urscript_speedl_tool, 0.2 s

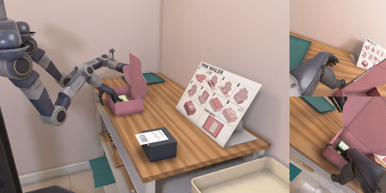R -222 551 1253, -2 100 0, 91 1 42, 43, tips 15 17 124, 21 75 125, 4 75 125, -13 76 122, -28 79 109. L -77 437 1428, 46 42 -78, -86 0 -51, 60, tips 15 -11 125, 21 -85 126, 4 -85 125, -13 -86 122, -28 -88 109. Base. Camera 1419, 0 38 93, 100 0 0

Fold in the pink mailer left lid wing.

speedl(in_tool([0.000, 0.000, 0.000, 0.00, 0.00, 0.00]), a=5) # right
rq_move(127) # right
set_thumb([0.000, 0.000, 0.000]) # right
set_index([0.003, 0.006, 0.000]) # right
set_middle([0.000, 0.000, 0.000]) # right
set_ring([0.000, 0.000, 0.000]) # right
set_little([0.000, 0.000, 0.000]) # right
speedl(in_tool([0.028, 0.100, 0.056, 0.00, 0.00, 0.00]), a=5) # left
rq_move(86) # left
set_thumb([-0.003, 0.005, 0.000]) # left
set_index([0.000, 0.000, 0.000]) # left
set_middle([0.000, 0.000, 0.000]) # left
set_ring([0.000, 0.000, 0.000]) # left
set_little([0.000, 0.000, 0.000]) # left
set_base([0.000, 0.000, 0.00])
